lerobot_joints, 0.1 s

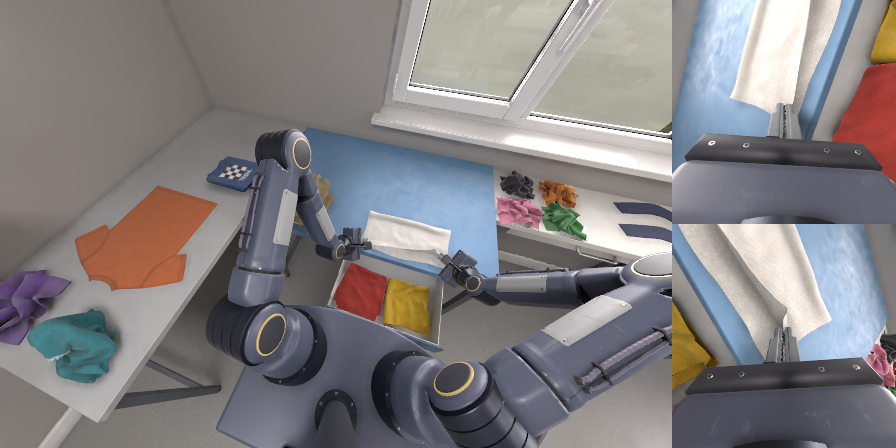R joints 34 54 9 118 -28 -33 -85, 501 -236 805, 70 27 -67, 72 -35 60, 2. L joints -2 64 0 122 -9 -46 -82, 476 53 806, 64 -38 -67, -77 -23 -60, 2. Torso joints 553. Base. Camera 41 21 1554, 53 18 -83, 32 -95 0
{"right_j1.pos": 34.2, "right_j2.pos": 54.0, "right_j3.pos": 9.3, "right_j4.pos": 118.2, "right_j5.pos": -28.4, "right_j6.pos": -33.4, "right_j7.pos": -85.1, "right_grip.pos": 2, "left_j1.pos": -2.0, "left_j2.pos": 63.6, "left_j3.pos": -0.4, "left_j4.pos": 122.1, "left_j5.pos": -9.4, "left_j6.pos": -46.5, "left_j7.pos": -81.6, "left_grip.pos": 1, "t1.pos": 552.7, "forward.pos": 0.0, "left.pos": 0.0, "turn_left.pos": 0.0}

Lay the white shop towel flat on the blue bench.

{"right_j1.pos": 34.1, "right_j2.pos": 54.0, "right_j3.pos": 9.3, "right_j4.pos": 118.0, "right_j5.pos": -28.3, "right_j6.pos": -33.3, "right_j7.pos": -85.0, "right_grip.pos": 1, "left_j1.pos": -2.0, "left_j2.pos": 63.5, "left_j3.pos": -0.4, "left_j4.pos": 121.9, "left_j5.pos": -9.4, "left_j6.pos": -46.3, "left_j7.pos": -81.6, "left_grip.pos": 0, "t1.pos": 552.7, "forward.pos": -0.1, "left.pos": -0.1, "turn_left.pos": 0.0}
